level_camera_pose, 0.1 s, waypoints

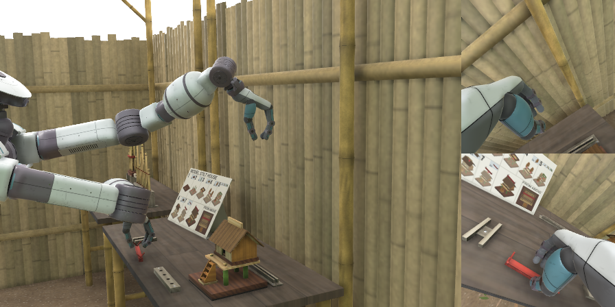R -401 617 1916, -1 100 0, 96 1 28, 31, tips 21 32 153, 34 84 154, 9 84 155. L 96 153 1657, 2 100 5, -92 4 -39, 18, tips 22 -39 153, 33 -77 155, 9 -78 154. Base. Camera 672, 0 13 99, 100 3 0
R400654729499600500596501528031t500500500i500500500m500500500 L524538664502600505408504461018t500500500i500500500m500500500 B500500500

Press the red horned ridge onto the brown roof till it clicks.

R400660729499600500596501529030t501502500i500499500m500498500 Lt500501500m501499500
